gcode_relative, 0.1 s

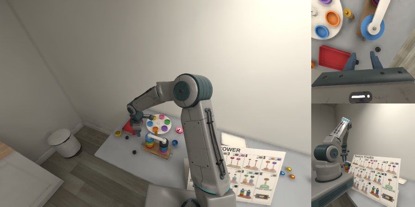R 447 331 141, -1 -1 -100, -99 -17 1, 40. Base. Camera 7 161 780, 75 10 -65, 13 -99 0

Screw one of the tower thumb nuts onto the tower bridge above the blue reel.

G91 G1 X4.4 Y16.5 Z-11.7 A0.1 B0.1 C4.0 S39.8
